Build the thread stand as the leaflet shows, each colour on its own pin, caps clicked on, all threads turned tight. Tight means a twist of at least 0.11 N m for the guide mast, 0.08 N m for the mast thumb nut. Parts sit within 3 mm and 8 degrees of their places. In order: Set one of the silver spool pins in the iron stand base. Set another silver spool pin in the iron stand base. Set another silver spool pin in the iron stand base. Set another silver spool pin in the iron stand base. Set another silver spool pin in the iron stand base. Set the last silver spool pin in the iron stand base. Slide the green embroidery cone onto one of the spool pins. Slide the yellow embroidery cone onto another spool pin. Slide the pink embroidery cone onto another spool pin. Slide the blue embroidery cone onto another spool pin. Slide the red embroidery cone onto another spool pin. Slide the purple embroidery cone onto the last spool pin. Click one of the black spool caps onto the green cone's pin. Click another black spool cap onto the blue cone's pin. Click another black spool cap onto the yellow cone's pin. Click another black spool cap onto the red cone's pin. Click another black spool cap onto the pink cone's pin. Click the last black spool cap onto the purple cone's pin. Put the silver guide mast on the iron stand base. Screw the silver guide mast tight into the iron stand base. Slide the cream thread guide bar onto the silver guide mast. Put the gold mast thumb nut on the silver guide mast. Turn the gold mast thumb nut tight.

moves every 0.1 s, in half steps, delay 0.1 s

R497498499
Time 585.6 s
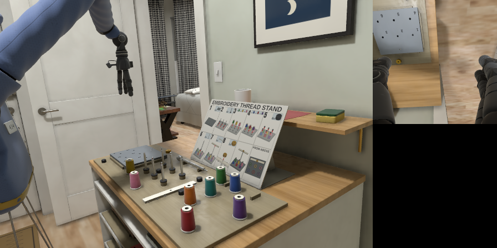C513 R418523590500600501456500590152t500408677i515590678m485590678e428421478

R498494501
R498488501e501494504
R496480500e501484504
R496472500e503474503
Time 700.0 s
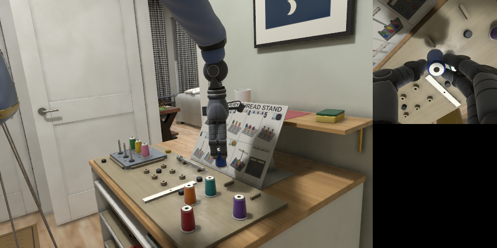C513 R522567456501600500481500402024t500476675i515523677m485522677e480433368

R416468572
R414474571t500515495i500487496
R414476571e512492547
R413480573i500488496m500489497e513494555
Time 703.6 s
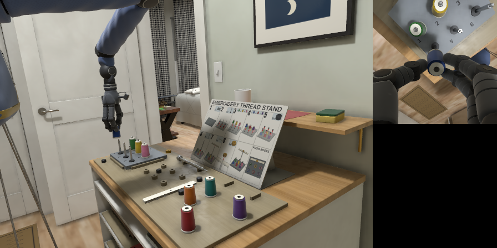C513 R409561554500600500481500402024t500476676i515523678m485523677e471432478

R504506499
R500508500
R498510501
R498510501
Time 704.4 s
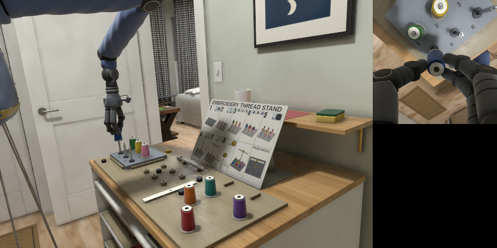C513 R410565554499600499481499402024t500476676i515523678m485523677e471435478

R498510501
R498506501
R498502501
hold
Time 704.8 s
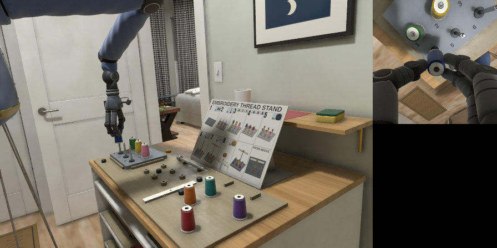C513 R411567554499600499481499402024t500476676i515523678m485523677e471436478

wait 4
R496500501
hold
hold
hold
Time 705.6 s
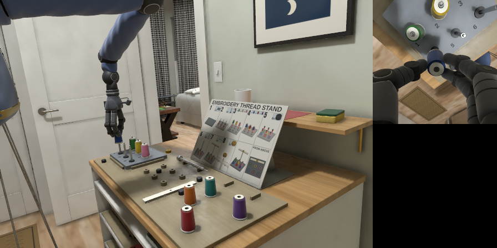C513 R410568554499600499481499402024t500476676i515523678m485523677e471437478

R497510499
R497524499
R498536501
R496540501e500526504
R498540501
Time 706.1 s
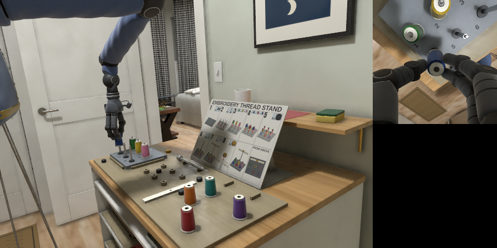C513 R411572554499600499481499402024t500476676i515523678m485523677e471440478

R498534501
R498524501
R496518500
hold
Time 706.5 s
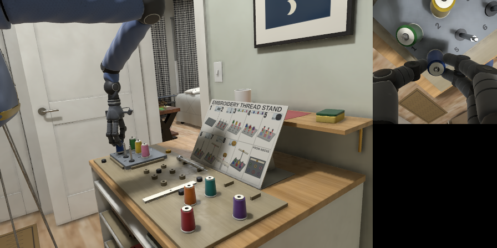C513 R411580554499600499481499402024t500476676i515523678m485523677e471445480

R498500501
Rt500510497i500491497m500492498
Rt500509497i500492497m500493498
Rt500507498i500493498m500494498
Rt500502499i500498499m500498499
Rt500499500i500501500m500501500
Rt500498500i500502500m500502500
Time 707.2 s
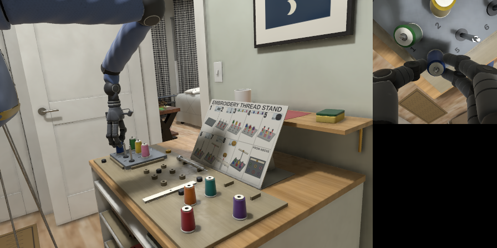C513 R411581554499600499481499402025t500475676i515524678m485523677e471446480

Rt500497500i500504500m500504500
Rt500496500i500504500m500505500
Rt500492500i500508500m500509500
hold
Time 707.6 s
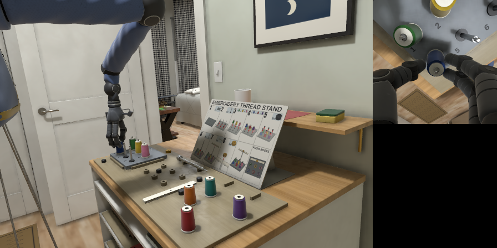C513 R411581554499600499481499402033t500472676i515528678m485527677e471446480

hold
hold
R498494501
R498474501m500500501
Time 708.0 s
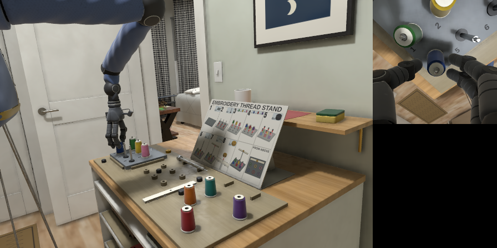C513 R411581554499600499481499402045t500466676i515533678m485533677e471446480

R499450498
R507434480
R520434458
R537456430e533462425
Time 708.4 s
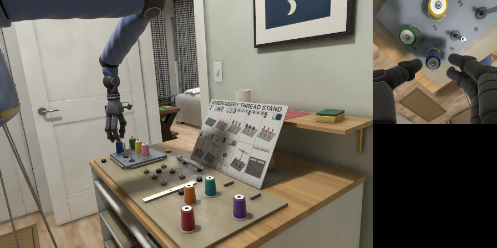C513 R412571551500600500481500402045t500466676i515533678m485534678e472440477

R546484411e539478407
R553498400e539490397
R552502398e538494388
R551496400e533492386
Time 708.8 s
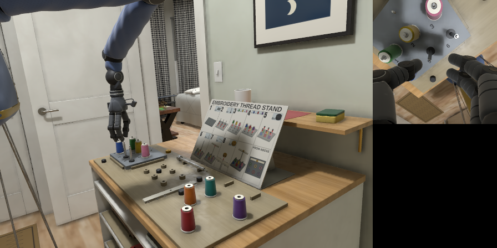C513 R422568532500600500481500402045t500466676i515533678m485533678e480434459

R551498400e526494386
R552498402e524490381
R553498400
R553498400
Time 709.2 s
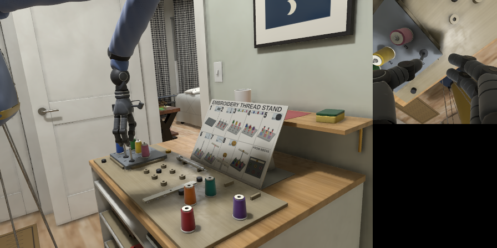C513 R434567511500600500481500402045t500466676i515533678m485533678e485432435

R551498400
R551498400e501494371
R551498400e494494371
R551498400e489496369
